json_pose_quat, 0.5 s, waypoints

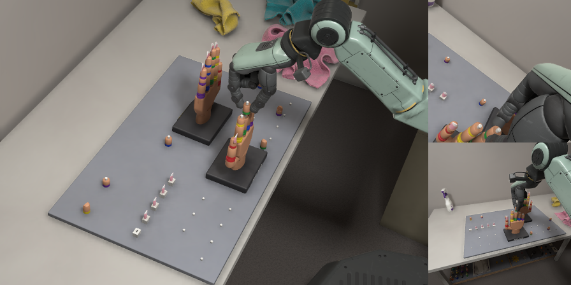R 519 -9 212, -1 0 -100, 96 -26 -1, 2, tips 20 41 148, 21 70 150, 8 54 76, -13 51 67. Base. Camera 524 1120 1154, 3 -73 -69, -98 -14 10
{"arm": {"position": [0.519, -0.009, 0.212], "rotation": [0.002, -0.795, -0.606, 0.002], "gripper": 0.002, "thumb": [0.020, 0.041, 0.148], "index": [0.021, 0.070, 0.150], "middle": [0.008, 0.054, 0.076], "ring": [-0.013, 0.051, 0.067]}, "base": [0.000, 0.000, 0.000]}

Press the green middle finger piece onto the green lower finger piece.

{"arm": {"position": [0.521, -0.010, 0.204], "rotation": [0.001, -0.793, -0.609, 0.002], "gripper": 0.000, "thumb": [0.022, 0.054, 0.144], "index": [0.024, 0.056, 0.146], "middle": [0.008, 0.053, 0.076], "ring": [-0.013, 0.051, 0.068]}}
